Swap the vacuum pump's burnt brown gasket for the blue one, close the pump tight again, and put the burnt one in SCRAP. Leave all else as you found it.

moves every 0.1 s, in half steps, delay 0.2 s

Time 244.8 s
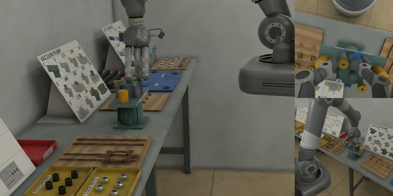C515 R487584650500600500506500400026t500474676i530625657m500523678r470624657e570461644

R502500499500412500500t500505500m500494500
R500500500500452500500t500502499i500499501m500495498r500499501
Rt500503498i500496504m500495497r500493506
Ri500494505
Rt500505499i500493506m500493498r500492506
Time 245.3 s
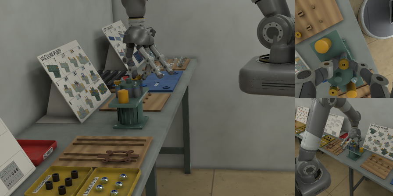C515 R487584650500600500576500435021t500476676i530625657m500520679r470624657e570462648

R500498500500514500500i500494505r500493505
R500498500500552500500i500495504r500493505
R500500500500588500500i500498502r500493504
R500500500500602500500
R500500500500602500500
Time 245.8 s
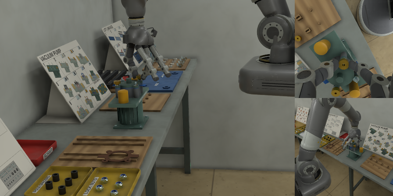C515 R487584650500600500563500423020t500477676i530616664m500520679r470613666e570462647

R500500500500602500500
R498500501500602500500
R498500501500602500500
R500500500500602500500
R498500501500602500500
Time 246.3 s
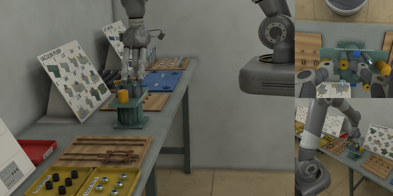C515 R487584650500600500470500405020t500477676i530614666m500520679r470608669e569461643

R498500501500600500500
R498500501500602500500
R498500501500602500500
R498500501500602500500
R500500500501602502500
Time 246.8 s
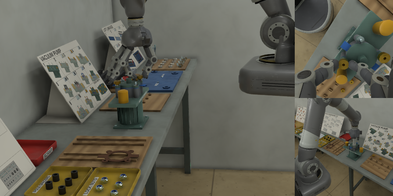C515 R487584650500600500404500473020t500477676i530614666m500520679r470608669e568461638

R501500502501602502500
R501500502500602500500
R501500502500602500500
R501500502500600500500
R501500502500600500500
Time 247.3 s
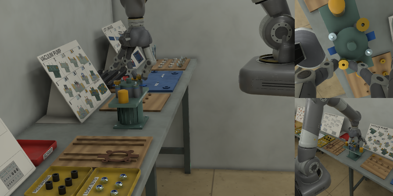C515 R487584650500600500425500566020t500476676i530614666m500520679r470608669e567461634

R501500502500602500500
R501500502501602502500
R500500500501602502500
R500500500500602500500
R500500500500602500500
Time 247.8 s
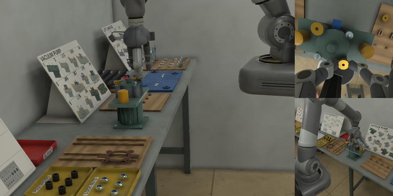C515 R487584650500600500514500599020t500476676i530614666m500520679r470608669e567461630

R500500500500602500500
R502500499500602500500
R500500500500600500500t500504498i500501499m500495498r500500501e492504470
R500500500500602500500t500501499m500498499
R500500500502600499500t500499500i500501500m500501500r500499500
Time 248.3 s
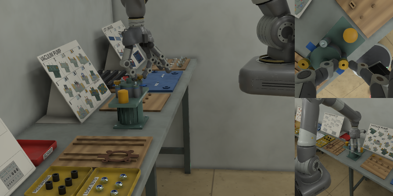C515 R487584650500600500591500542020t500476676i530614666m500520679r470608669e566461624

R500500500502566499500t500498500m500502500r500499500
R500500500500524500500t500497500m500503500
R502500499t500497500i500501499
Ri500498501
Rt500499500i500504497r500507495
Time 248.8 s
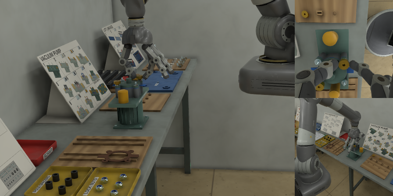C515 R487584650500600500596500473025t500475676i530613666m500523679r470607669e564463618

Rt500501500i500508494r500511493
R500500500500482500500i500510492r500511493
R500498500500442500500i500507494m500500499r500508494
R501498502500410500500i500504496r500507495
R499498503500398500500i500503498
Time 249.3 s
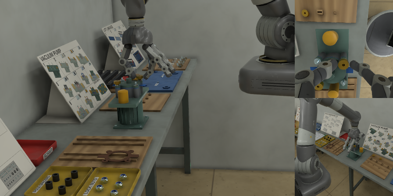C515 R487585650500600500598500479027t500473676i530620661m500524679r470617663e565462619

R498498501500398500500
R500498500500398500500r500501499
R500498500500398500500
R500498500499400498500
R499498503499400498500
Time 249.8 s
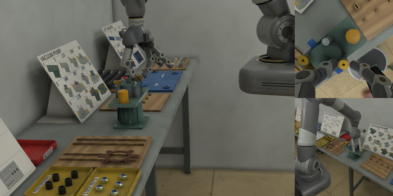C515 R487584650500600500574500567026t500474676i530625657m500524678r470624657e566461625

R499498503500398500500
R500498500498398501500
R500498500500398500500
R498500501500400500500
R500500500500400500500
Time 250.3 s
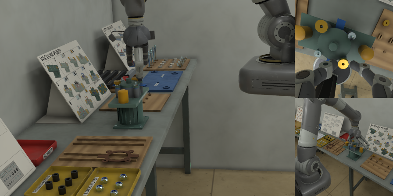C515 R487584650500600500484500599026t500474676i530625657m500524678r470624657e567461630

R500500500500400500500
R500500500500398500500
R499500498499398498500
R500500500499398498500
R500500500500398500500
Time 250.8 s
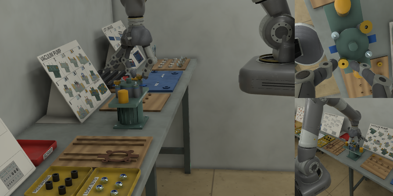C515 R487584650500600500409500541026t500474676i530625657m500524678r470624657e568460635

R500500500500398500500
R502500499500398500500
R500502500500400500500
R500502500500400500500
R502502499500398500500
